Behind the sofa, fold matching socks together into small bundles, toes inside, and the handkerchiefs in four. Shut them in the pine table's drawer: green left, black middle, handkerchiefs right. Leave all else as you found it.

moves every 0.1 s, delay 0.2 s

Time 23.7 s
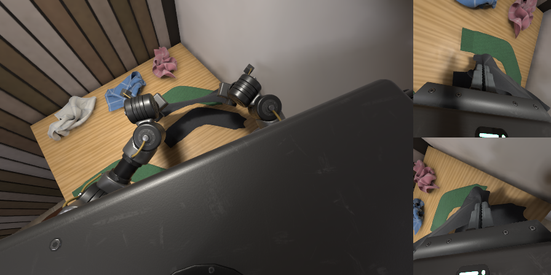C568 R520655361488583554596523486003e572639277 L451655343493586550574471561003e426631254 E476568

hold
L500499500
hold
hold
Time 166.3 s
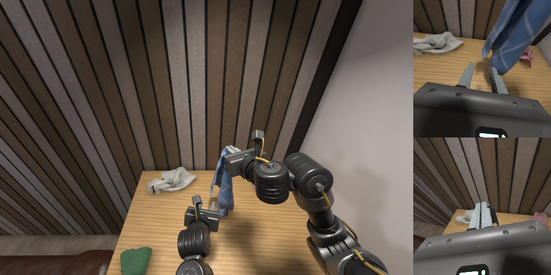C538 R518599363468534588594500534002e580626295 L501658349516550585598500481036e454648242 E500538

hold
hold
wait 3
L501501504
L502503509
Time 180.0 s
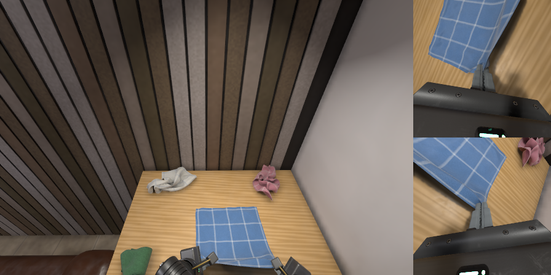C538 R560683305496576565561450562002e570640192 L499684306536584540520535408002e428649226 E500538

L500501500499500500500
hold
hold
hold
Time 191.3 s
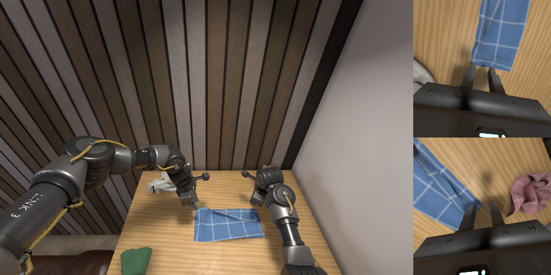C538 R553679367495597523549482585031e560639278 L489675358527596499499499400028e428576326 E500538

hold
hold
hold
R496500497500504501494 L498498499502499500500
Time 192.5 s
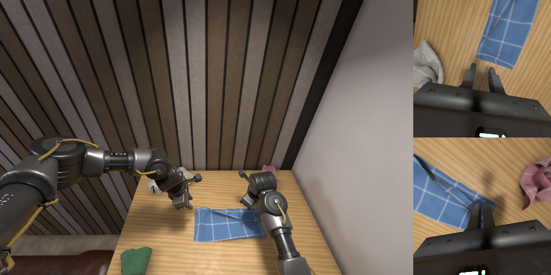C538 R542679361494597525575488566007e557642271 L482670356529594518514515402028e409575323 E500538

R479504486500517505500 L481500496506490495500
R479505486500517506500 L480500495506490495500
R479507485500517506500 L479500495505489494500
R478509485500516506500 L478500495505489493500
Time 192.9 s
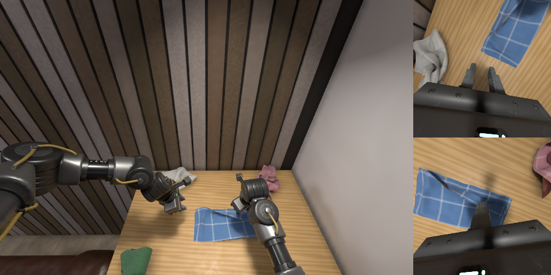C538 R534680355493596527589494546000e556644266 L474669355532590531528522406028e397577318 E500538

R478512486500516505500 L476500495504488492500
R477517488500515505500 L472500494504487490500
R479522491500512504500 L470500494503488489500
R484524494500508503500 L474500494502491491500e469506474
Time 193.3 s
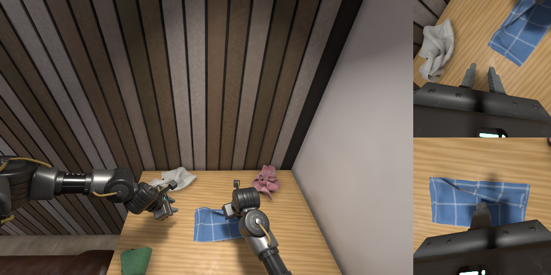C538 R525684350492596528597501524000e556645262 L465669353534584542545524414028e383582309 E500538

R490522497 L482500496501494493500e480503482
R496514499 L492500498e490501491
R500505500500500500500
L501500500
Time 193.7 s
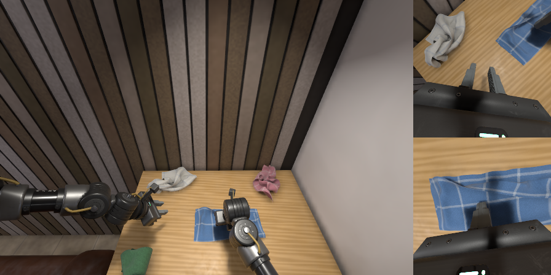C538 R519693348492595529599504514000e553645260 L456669351539579548557520421028e375584301 E500538

hold
hold
Le498507495
R500500500 Le495516488
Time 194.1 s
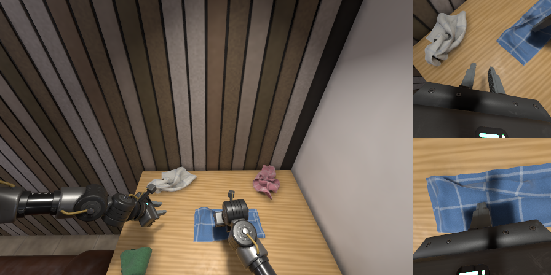C538 R519694347492595529599504514000e553645260 L455669350539579548557520421028e374583300 E500538

Le495524483
Le496527481
Le497527481
Le499527481
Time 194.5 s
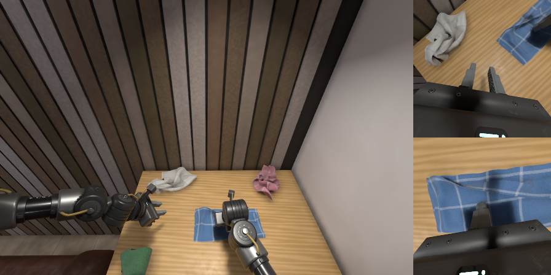C538 R519694347492595529599504514000e553645260 L455670350539579548557520421028e372592295 E500538

L501500500e501527481
L501500500501500500500e503527481
Le505527481
Le508529481
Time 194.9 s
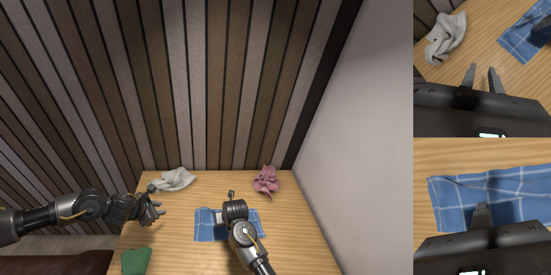C538 R519694347492595529599504514000e553645260 L455669350539579548557520421028e373603287 E500538

Le510529481
Le513528481
Le515528482
Le518528482
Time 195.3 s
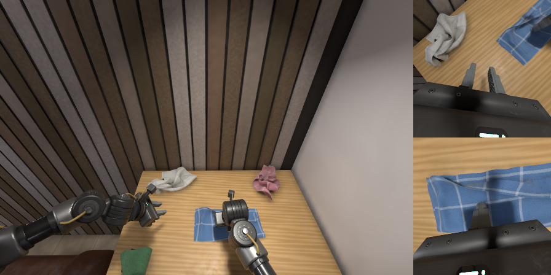C538 R519694347492595529599504514000e553645260 L455669350539578548557520421028e376614279 E500538

Le521528483
Le524528484
L501500500e527528485
Le530526486
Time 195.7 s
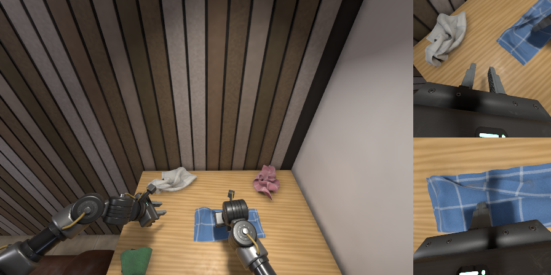C538 R519694347492595529599504514000e553646260 L455670350539578548557520421028e384626272 E500538

Le533525487
Le536523488
Le538521490
L500500500e538518492
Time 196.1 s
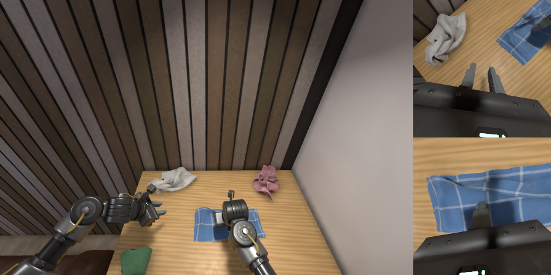C538 R519694347492595529599504514000e553645260 L455669350539578548557520421028e397635267 E500538

Le527512496
hold
hold
hold
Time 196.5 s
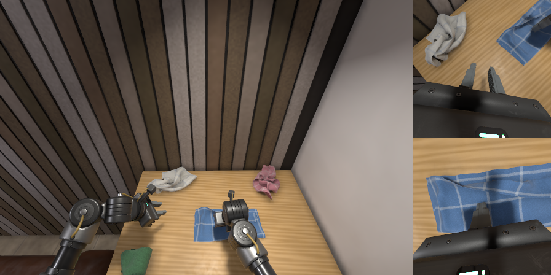C538 R519694347492595529599504514000e553645260 L455669350539578548557520421028e408641265 E500538

R500500504
R500500509
R501500515
R502500518
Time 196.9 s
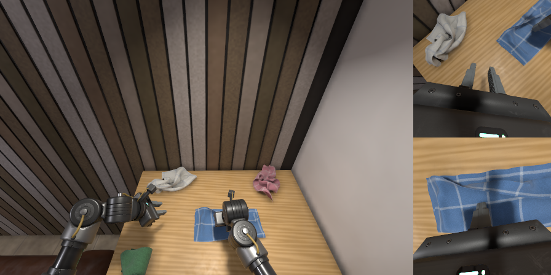C538 R519694349492595529599504514000e552645262 L455669350539578549557520421028e408641265 E500538

R504499520
R506499519
R510499518499501501500
R513500515498502501500
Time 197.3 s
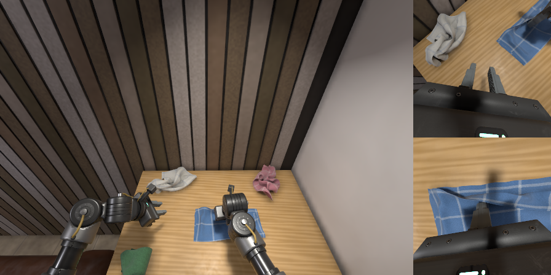C538 R520694356492595529599504514000e550642267 L455669350539578549557520421028e408640264 E500538

R516499513498503500500
R519500509498504499500
R520500506498504499500
R521500504498504500500
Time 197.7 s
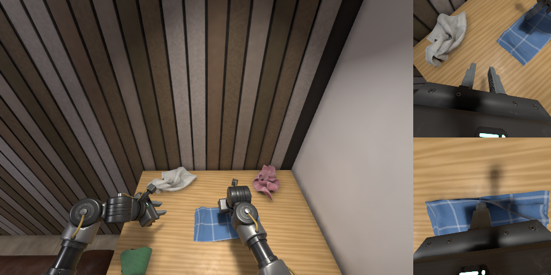C538 R526694362492596527599505511000e550640272 L455669350539578549557520421028e408640265 E500538

R521499503498504501500
R521500502498505501500
R521500501498504500500
R521500501498504500500
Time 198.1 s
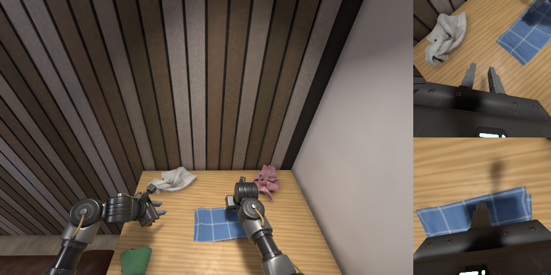C538 R534694363493597524600506505000e552640274 L455669350539578549557521421028e408640265 E500538

R521499501
R521499501499501499500
R522500501
R522500501499500499500
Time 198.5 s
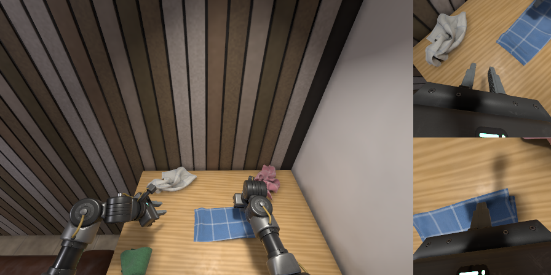C538 R543694364494597523600506501000e555640274 L455669350539578549557520421028e408640265 E500538

R521500501499500499500
R521500501499500499500
R521499502
R520496503500501499500
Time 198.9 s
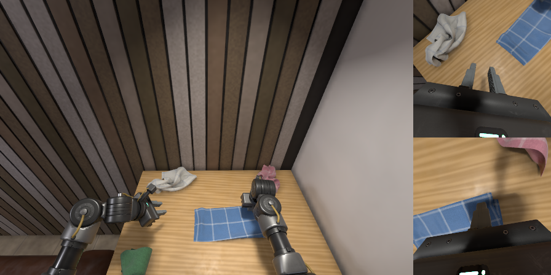C538 R551694364496598521600504501000e558640275 L455669350539578549557520421028e408640265 E500538

R518492504501500498500
R516488504502500498500
R512484503503500499500
R506482500504501500500
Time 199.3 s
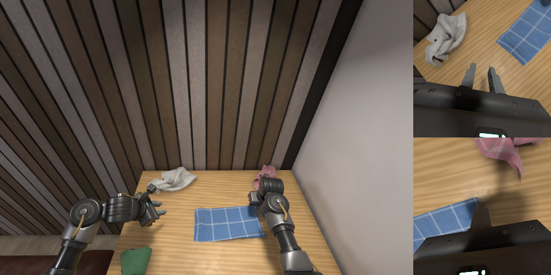C538 R559691366497598522600503500000e561640276 L455669350539578549557520421028e408640265 E500538

R501483494504500500500
R497485489504500500500
R494487486504500500500
R492490484504500500500
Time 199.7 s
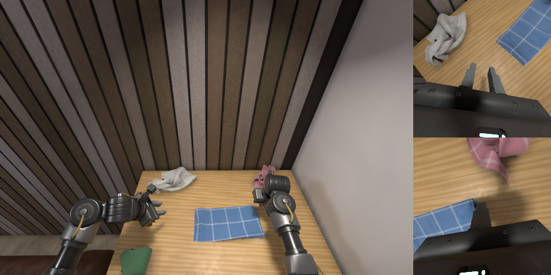C538 R561684364498596528600502500000e562642272 L455669350539578548557520421028e408640264 E500538

R490492484504500501500
R490493485503500501500
R490494488502500501500
R493496491
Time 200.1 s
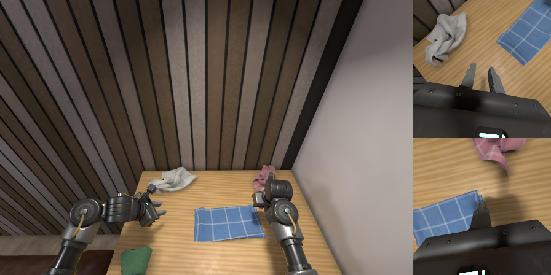C538 R558681359497595532600503500000e562645264 L455669350539578548557520421028e408640265 E500538

R496498495501500500500
hold
hold
hold
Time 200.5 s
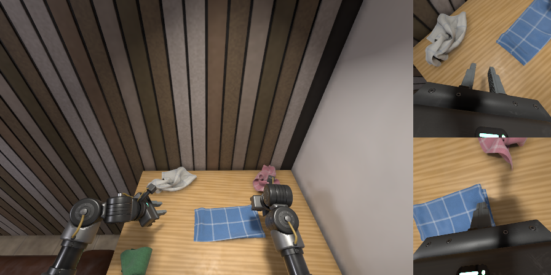C538 R555679355497594534600503500000e562646261 L455669350539578549557520421028e408640265 E500538

R493500498499500501510
R484501495498499500523
R473502493497499500500
R466503491496498500535
